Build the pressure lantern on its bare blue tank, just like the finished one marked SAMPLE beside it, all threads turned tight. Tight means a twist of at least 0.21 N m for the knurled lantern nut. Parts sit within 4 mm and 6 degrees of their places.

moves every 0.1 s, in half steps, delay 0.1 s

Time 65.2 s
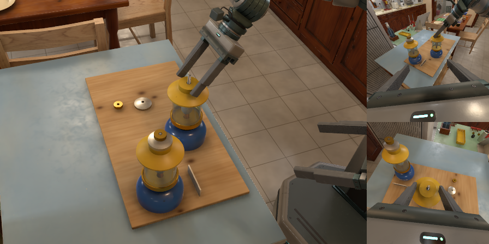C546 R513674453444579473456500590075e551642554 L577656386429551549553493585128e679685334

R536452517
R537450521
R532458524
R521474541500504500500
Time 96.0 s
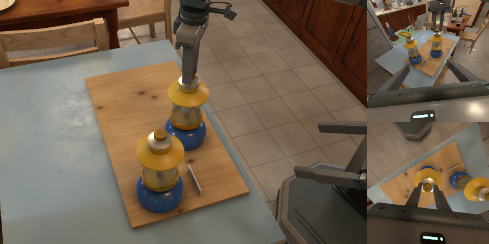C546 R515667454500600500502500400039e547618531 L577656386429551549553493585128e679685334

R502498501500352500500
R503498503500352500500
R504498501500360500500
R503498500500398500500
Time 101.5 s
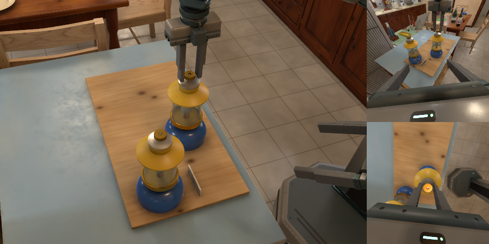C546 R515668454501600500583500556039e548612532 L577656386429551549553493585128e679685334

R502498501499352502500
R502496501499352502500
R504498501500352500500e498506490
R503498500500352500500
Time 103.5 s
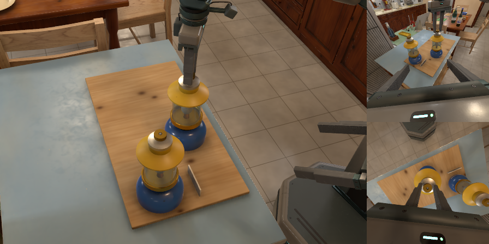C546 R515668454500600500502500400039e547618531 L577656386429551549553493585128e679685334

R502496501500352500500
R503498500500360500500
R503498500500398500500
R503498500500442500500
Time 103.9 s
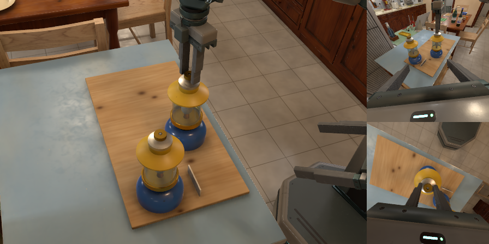C546 R515668454500600500573500432039e547619531 L577656386429551549553493585128e679685334

hold
R502498501499492502481
hold
R503498500500500500500
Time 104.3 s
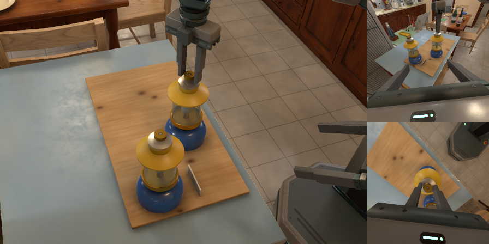C546 R515668454500600500584500445029e547619531 L577656386429551549553493585128e679685334

hold
hold
hold
R504498501500546500500
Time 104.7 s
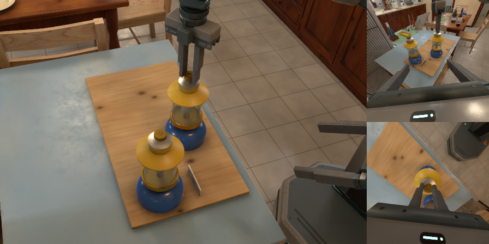C546 R515668454500600500584500445029e547619531 L577656386429551549553493585128e679685334

R504498501500592500500
R504498501500628500500
R504498501500642500500e501492498
R504498501500646500500
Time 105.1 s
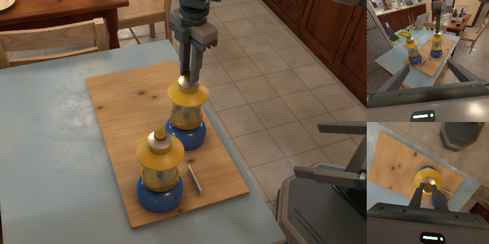C546 R515668454500600500540500408029e547619531 L577656386429551549553493585128e679685334

R504498501500648500500
R503498500500648500500
R503498500500648500500
R503498500500648500500
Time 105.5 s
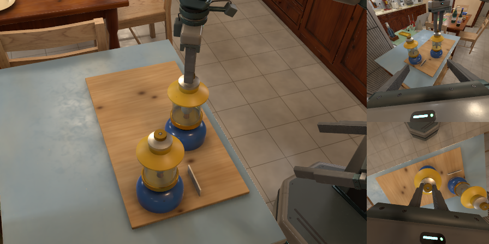C546 R515668454500600500469500405029e547617531 L577656386429551549553493585128e679685334

R504498498500648500500
R504498498500648500500e501492493
R504498498500648500500
R503498500500648500500
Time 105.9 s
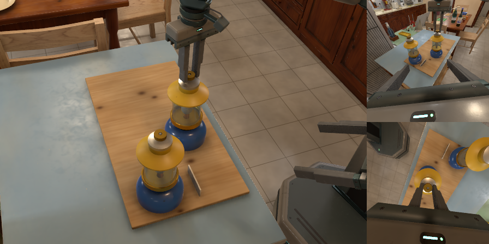C546 R515668454500600500409500459029e548616531 L577656386429551549553493585128e679685334

R503498500500648500500
R503498500500648500500
R503498500500648500500
R503498500500648500500e501490493
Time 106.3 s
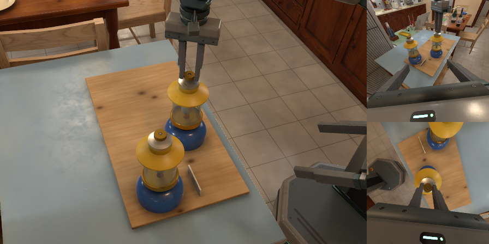C546 R515668454500600500408500539029e548616531 L577656386429551549553493585128e679685334

R503498500500648500500
R503498500500648500500
R503498500500648500500
R503498500500648500500
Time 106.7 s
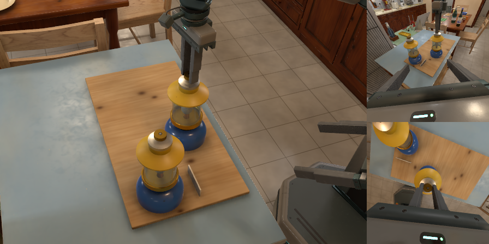C546 R515668454500600500466500594029e548614531 L577656386429551549553493585128e679685334

R503498500500648500500
R503498500500650500500e501490493
R503498500500650500500
R503498500500648500500
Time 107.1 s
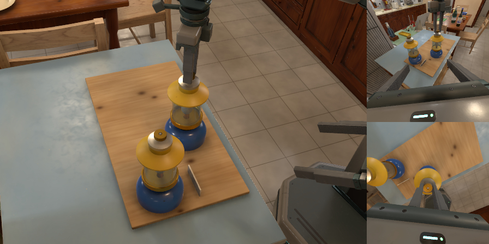C546 R515668454500600500556500583029e548612531 L577656386429551549553493585128e679685334

R503498500500648500500
R503498500500648500500
R503498500500640500510
R503498500500602500500
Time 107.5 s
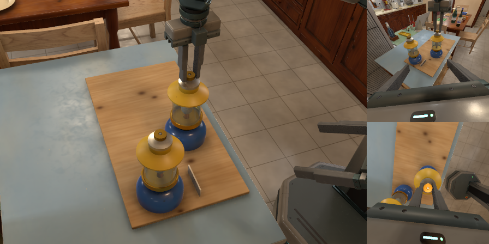C546 R515668454500600500597500525029e549611532 L577656386429551549553493585128e679685334

R503498500500558500500
hold
R503498503500500500500
R503498503500456500500e500500494
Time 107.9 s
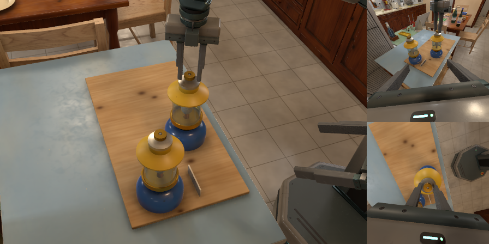C546 R515668454500600500600500491039e549611532 L577656386429551549553493585128e679685334

R503498503500410500500
R503498500500374500500
R503498500499358502500
R503498500499354502500
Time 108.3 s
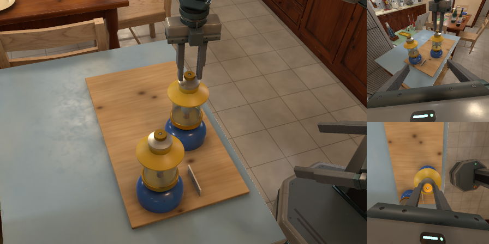C546 R515668454501600500592500538039e548612532 L577656386429551549553493585128e679685334

R502498501499352502500
R502496501500352500500
R502498501500352500500e498508490
R503498500500352500500
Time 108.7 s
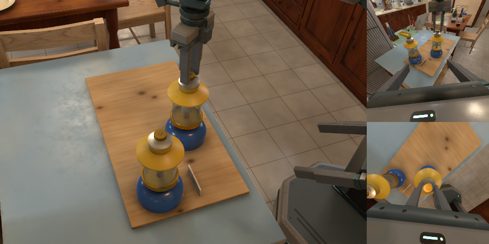C546 R515668454500600500535500594039e548614532 L577656386429551549553493585128e679685334

R503498500500352500500
R504498501499352502500
R503498503499352502500
R502498501499352502500e498508496
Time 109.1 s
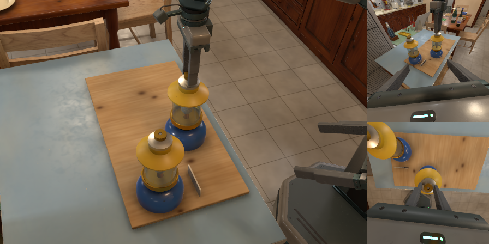C546 R515668454500600500454500589039e548615532 L577656386429551549553493585128e679685334

R502498501500352500500
R503498500500352500500
R503498500500352500500
R503498500500352500500
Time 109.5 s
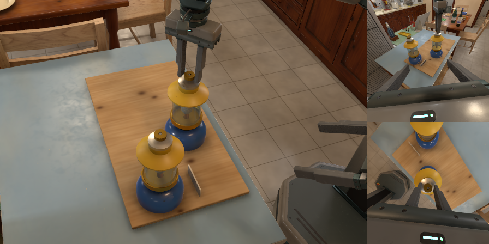C546 R515668454500600500404500526039e548616531 L577656386429551549553493585128e679685334

R502498501500352500500
R502498501500352500500e499502492
R502498501500352500500
R504498501500352500500
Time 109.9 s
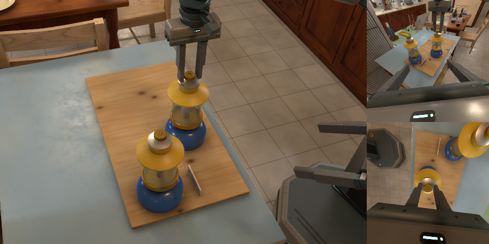C546 R515668454500600500415500447039e548617531 L577656386429551549553493585128e679685334

R504498501500352500500
R503498500500352500500
R502498501500352500500
R502498501500352500500
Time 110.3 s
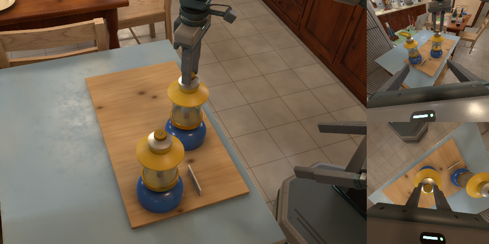C546 R515668454500600500492500400039e547618531 L577656386429551549553493585128e679685334

R503498503500352500500
R503496500500352500500e499502492
R503498500500360500500
R503498500500398500500
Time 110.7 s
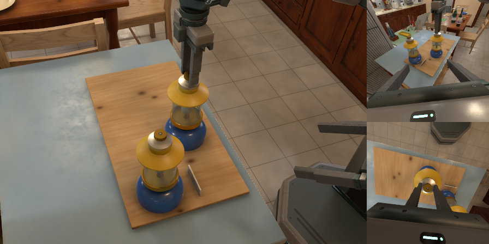C546 R515668454500600500560500420039e547619531 L577656386429551549553493585128e679685334

hold
hold
R502498501499494502481
hold
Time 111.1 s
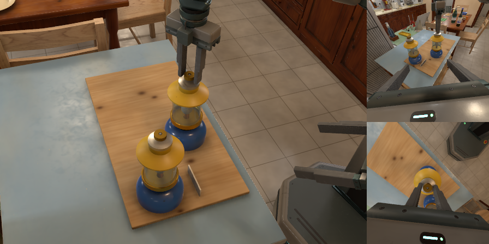C546 R515668454500600500583500445039e547619531 L577656386429551549553493585128e679685334

hold
R504498501500500500500
hold
hold
R504498501500546500500
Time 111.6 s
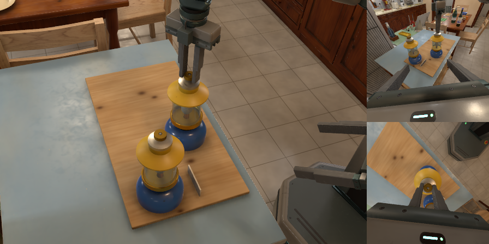C546 R515668454500600500584500445029e547619531 L577656386429551549553493585128e679685334

R504498501500592500500
R504498501500628500500
R504498501500642500500
R504498501500646500500e499494492
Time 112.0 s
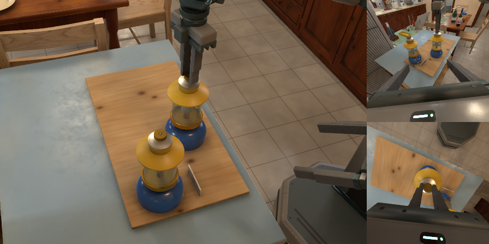C546 R515668454500600500540500408029e547619531 L577656386429551549553493585128e679685334

R504498501500648500500
R504498501500650500500
R504498501500650500500
R506498500500650500500e501492493
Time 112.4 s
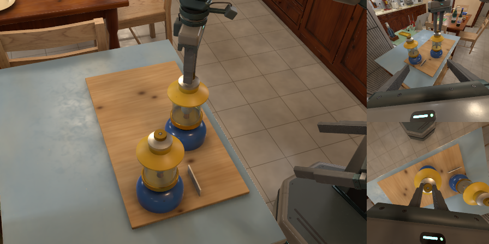C546 R515668454500600500460500408029e547618531 L577656386429551549553493585128e679685334

R504498498500650500500
R504498498500648500500
R504498498500648500500
R504498498500648500500 L503498500
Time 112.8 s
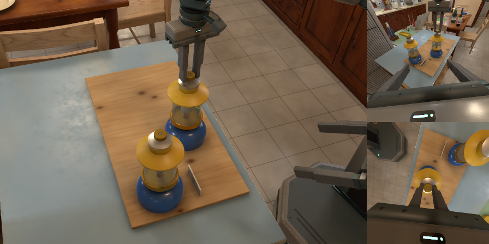C546 R515668454500600500403500478029e548617531 L577656386429551549553493585128e679685334

R504498498500648500500
R504498498500648500500e501490493
R503498500500648500500
R503498500500648500500
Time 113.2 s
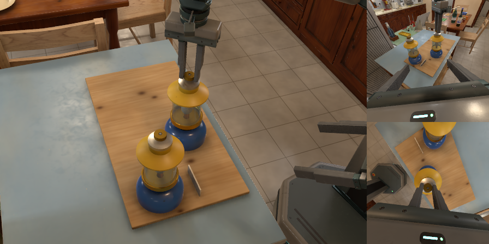C546 R515668454500600500412500548029e548615531 L577656386429551549553493585128e679685334

R503498500499648502500
R503498500499648502500
R503498500499648502500
R503498500500648500500
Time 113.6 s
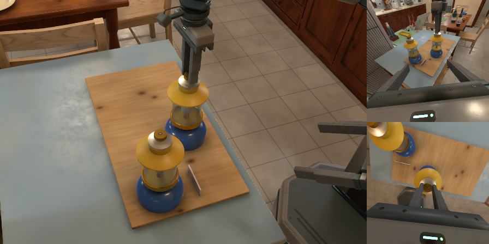C546 R515668454500600500476500597029e548614532 L577656386429551549553493585128e679685334

R503498500500648500500e503488497
R503498500500648500500
R503498500500648500500
R503498500500648500500
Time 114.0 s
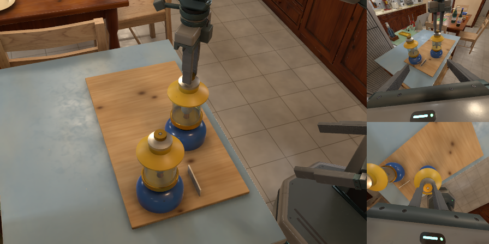C546 R515668454500600500555500583029e548613532 L577656386429551549553493585128e679685334

R503498500500648500500
R503498500500648500500
R503498500500640500510
R503496500500602500500
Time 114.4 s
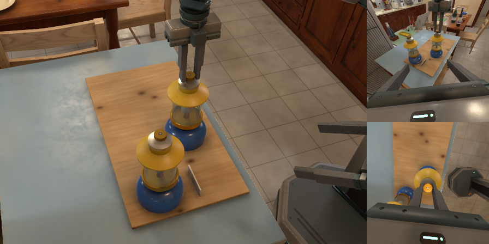C546 R515668454500600500599500517040e548611532 L577656386429551549553493585128e679685334

R502496501500558500500
hold
R503498503500500500500
R503498503500456500500
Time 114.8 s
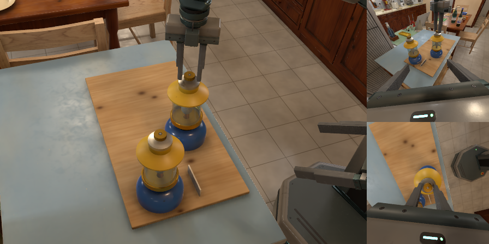C546 R515668454500600500600500492039e549611532 L577656386429551549553493585128e679685334

R504498501500410500500e500502494
R503498500500376500500
R503498500500360500500
R502498501500354500500
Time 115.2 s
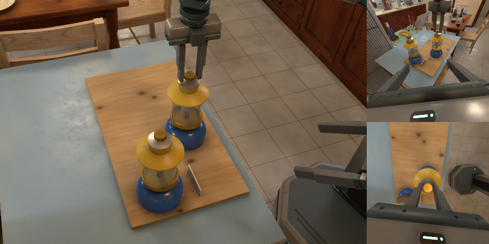C546 R515668454500600500588500548039e548612532 L577656386429551549553493585128e679685334

R502500501500352500500
R502498501499352502500
R503498500499352502500
R504498501500352500500
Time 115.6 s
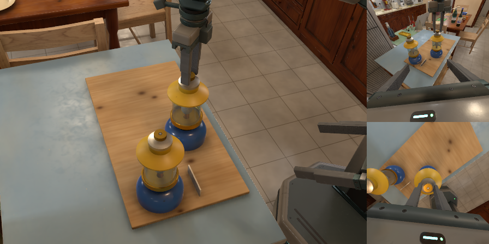C546 R515668454500600500525500597039e548614532 L577656386429551549553493585128e679685334

R503498500500352500500e500504494
R502498501500352500500
R502498501500352500500
R502498501500352500500
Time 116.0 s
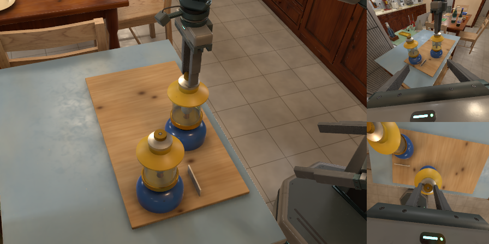C546 R515668454500600500445500584039e548614531 L577656386429551549553493585128e679685334

R503498500500352500500
R503498500500352500500
R504498501500352500500
R503498503500352500500
